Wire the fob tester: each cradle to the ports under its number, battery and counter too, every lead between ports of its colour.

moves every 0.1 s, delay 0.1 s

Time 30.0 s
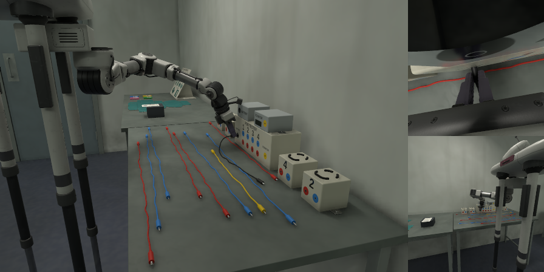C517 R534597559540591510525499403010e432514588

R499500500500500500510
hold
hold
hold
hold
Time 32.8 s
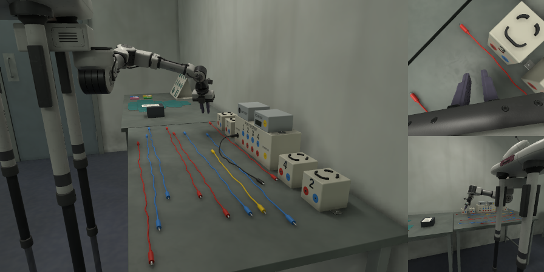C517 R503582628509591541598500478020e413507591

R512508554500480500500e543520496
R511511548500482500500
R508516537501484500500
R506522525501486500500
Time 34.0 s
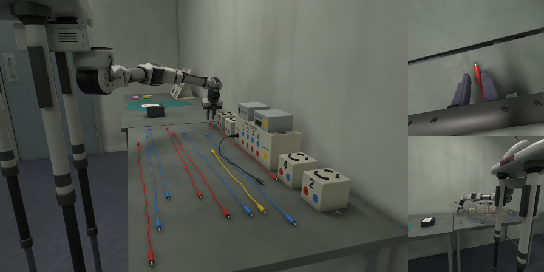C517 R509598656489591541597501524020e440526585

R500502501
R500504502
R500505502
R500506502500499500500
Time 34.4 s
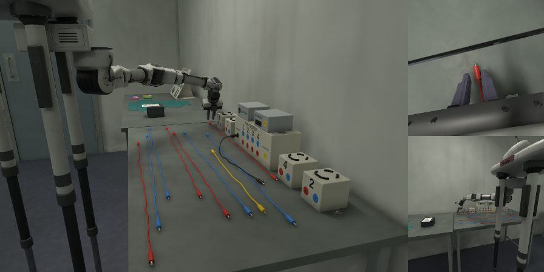C517 R509599656489591541597501524020e441527585

R500506503
R500505503
R500505502
R499505502
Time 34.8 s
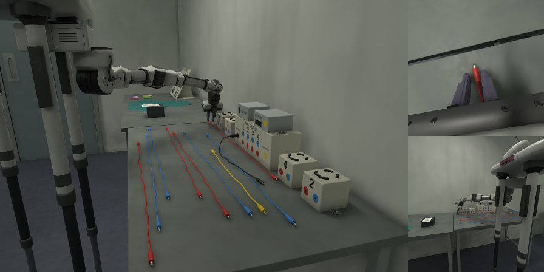C517 R509602657489591541597501525020e442528584

R500506501
R500506500
R500506500
R500505500
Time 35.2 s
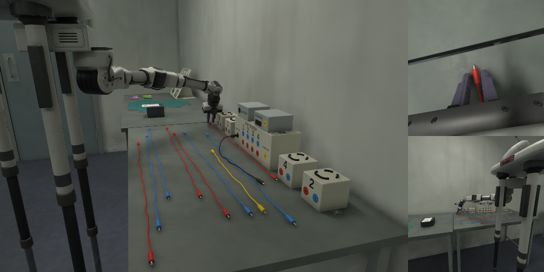C517 R509604658489591541597501525020e443530583

R500505500
R500506500
R500506500
R500506500
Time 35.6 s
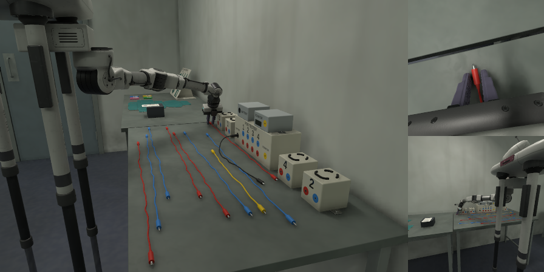C517 R509606658489591541597501525020e444532583

R500500500
hold
hold
hold
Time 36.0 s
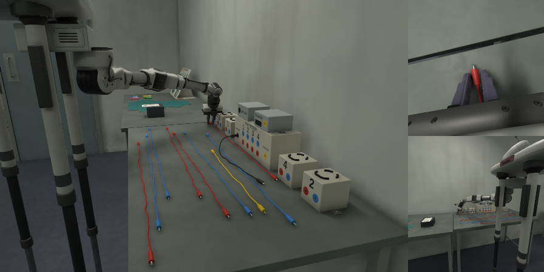C517 R509606658489591541597501525020e443532583

hold
hold
R500500500500500500480
hold
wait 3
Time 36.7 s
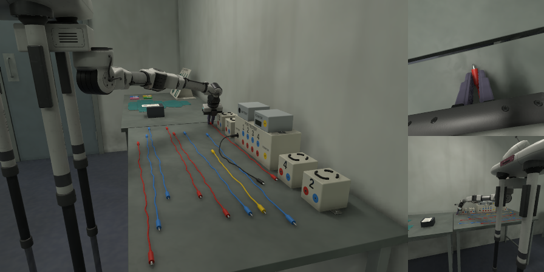C517 R509606658489591541597501525010e443532583

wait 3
R500495500
R500488500500502500500
R500478499500504500500
R500471499500506500500
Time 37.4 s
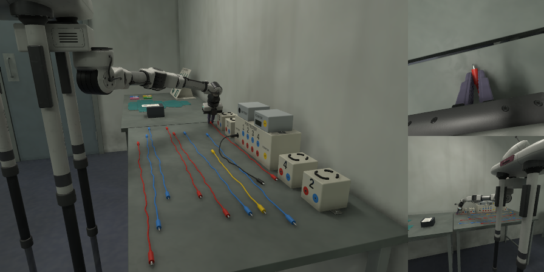C517 R509604658489591541597501524010e442530584

R500470497500510500500
R499473493500514500500e475477509
R497479489500519500500
R496487486499522500500
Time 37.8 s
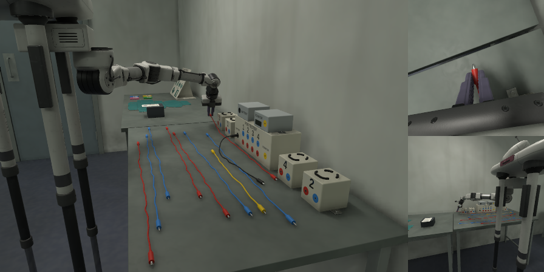C517 R509591656497590543600501506010e430520589

R495493483499525500500
R495496482499526500500
R494498481500527500500e465493505
R495499481500527500500
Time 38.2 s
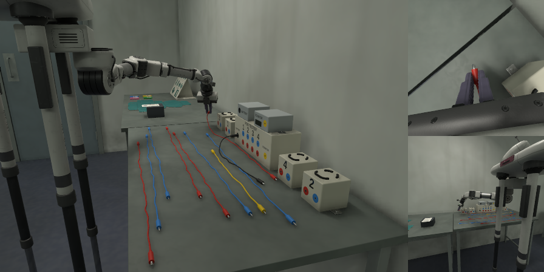C517 R506588648512591540595501469010e415516592

R495500481499527500500
R495501481499527500500
R494502481500527500500e473501500
R494503480500527500500
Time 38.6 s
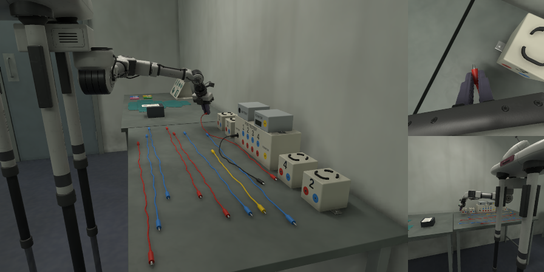C517 R504588640527591531575501434010e403517592

R495505481499526501500
R497507483499524501500
R502512487499522500500
R507516492500519500500e502515501
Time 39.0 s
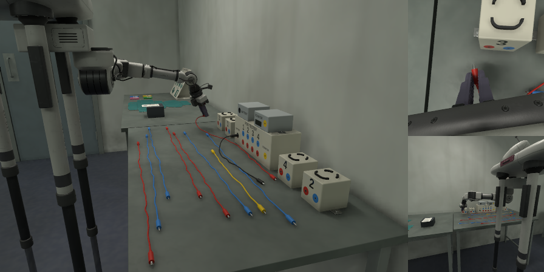C517 R502590632536591519546500411010e396522592

R511520497500514500500e511513501
R512520501500510500500e514515501
R510516502500506500500e511513500
R507510501500503500500
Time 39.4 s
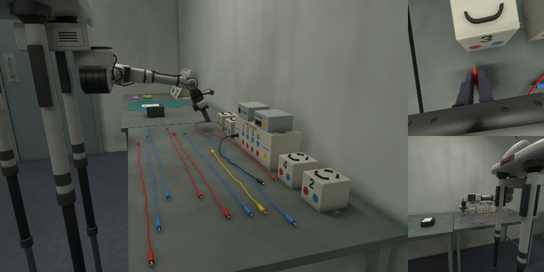C517 R507599631539591511527500404010e401528593

R503503501
R501502500500501500500
hold
R500500500
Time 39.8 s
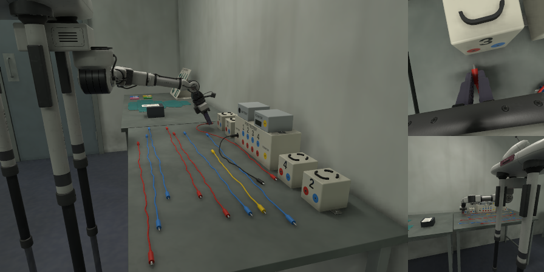C517 R508600631540591510525500403010e402529593

R500500500
R503499500
R506499500
R510499500
R511499500
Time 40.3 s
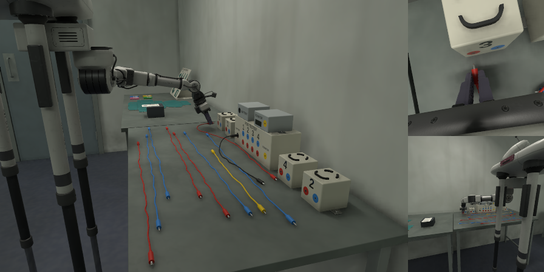C517 R510600631540591510525500403010e405529593

R511499500
R509500501
R508500502
R508500502
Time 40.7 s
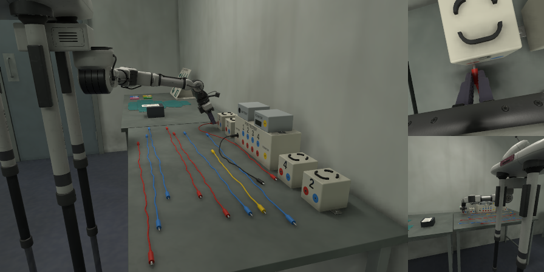C517 R514600631539591510525500403010e408529592

R509500503
R510500503
R510500503
R511500504
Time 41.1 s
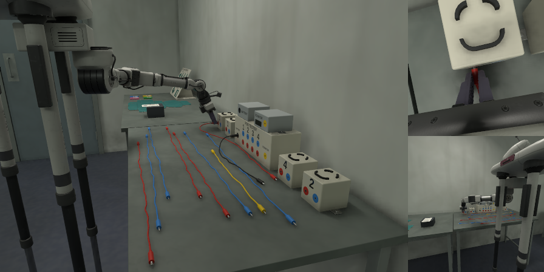C517 R515600632538592509525499403010e411530592

R509500503
hold
hold
R504500501
R500500500e494497501
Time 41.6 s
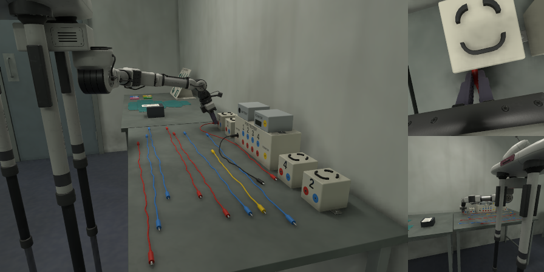C517 R516600632538592509525499403010e412530592

R499500500
hold
hold
hold
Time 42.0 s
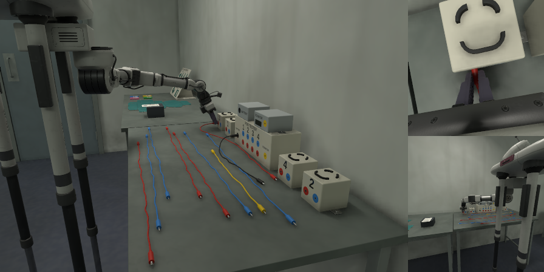C517 R516600632540591510525500403010e411529592

hold
R499499500
hold
hold
R498499500500500500510
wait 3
R500500500
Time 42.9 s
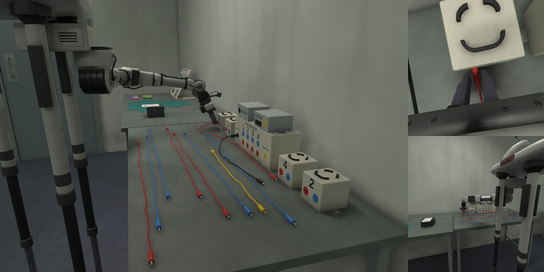C517 R516600632540591510525500403020e410529592

hold
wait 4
R501500500
hold
hold
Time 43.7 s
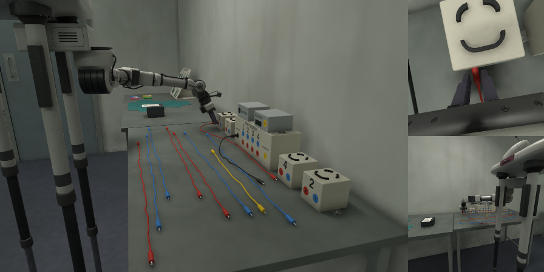C517 R516600632540591510525500403020e410529592

hold
R496496499
R492492497500501500497
R486484496501503501500
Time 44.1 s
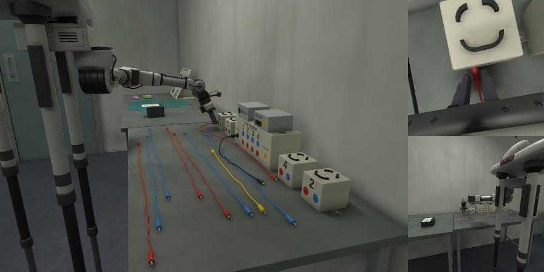C517 R515599632540591510525500403020e410529592

R481479494501505501500
R479475487500506501500e475484501
R480475478500508502500e476482499
R487481466501510502500e482483499
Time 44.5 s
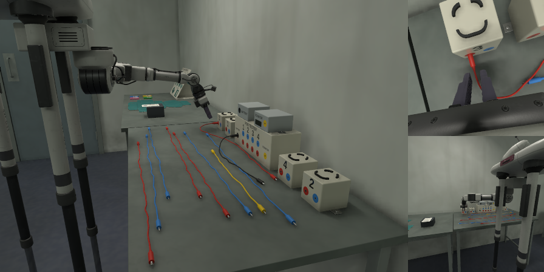C517 R507589627539592508518501402017e401524593

R495487455501512503500e486486498
R503492446501513503500e497488499
R507497439501514503500e502489499
R510497436502515503500e508490500
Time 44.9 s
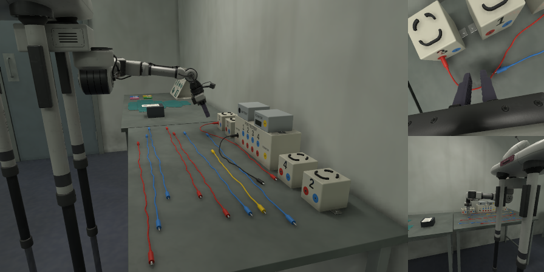C517 R505584607537593503500504400017e395517592

R509498435502515503500e513491500
R509497435502515502500e516491500
R509498435502515502500e519492500
R510498435502514502500e524493500
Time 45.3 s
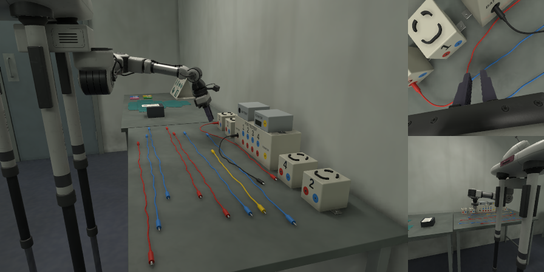C517 R509583575533594498475507404017e402512592

R510498435502514502500e531492498
R511498436502515502500e535493497
R513499437503515502500e541495495
R518500438503514502500e546496493
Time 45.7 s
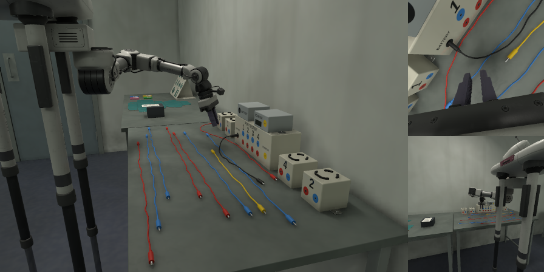C517 R513582551530595496457509410017e412509591

R522501440502514501500e552499488
R527501442502514501500e555500484
R530502443503514501500e557500479
R531503443503514501500e558504474
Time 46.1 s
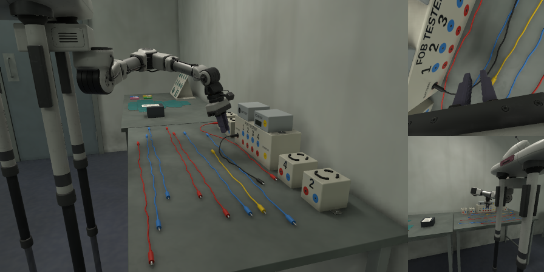C517 R525583523527596494437512424017e441508583

R531503443503514500500e555504470
R531503443503514500500e553503465
R531503443503514500500e550506462
R531503443503514500500e546506459
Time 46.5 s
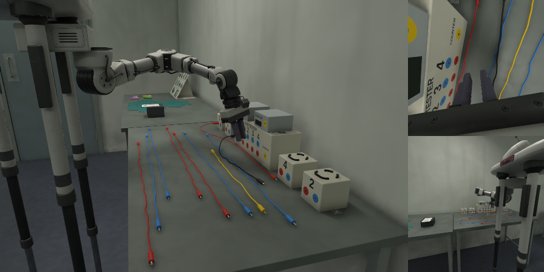C517 R538584498524597493422515439017e464510568

R531503444503513500500e542505456
R529504447503513499500e537509456
R527506451502513499500e531510458
R523512461502513499500e524512464
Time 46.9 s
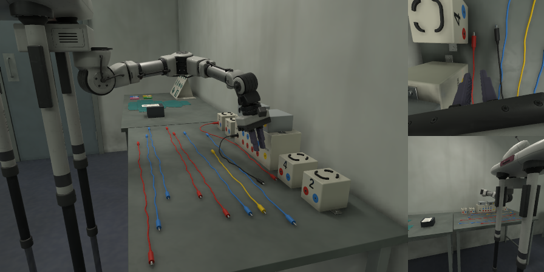C517 R550586475523597492412518457017e481514549

R518519472502512499500e517514472
R512523485502510499500e511513481
R507523494502508499500
R503518499501505499500
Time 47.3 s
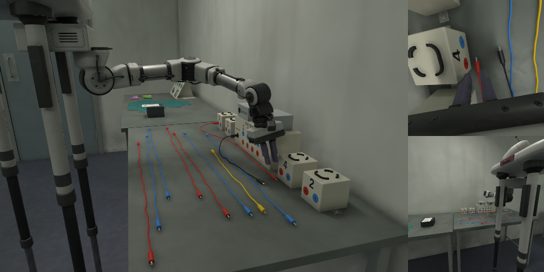C517 R556595467522597492406519472017e486519540

R501512500500503499500
R501506501500502499500
hold
hold
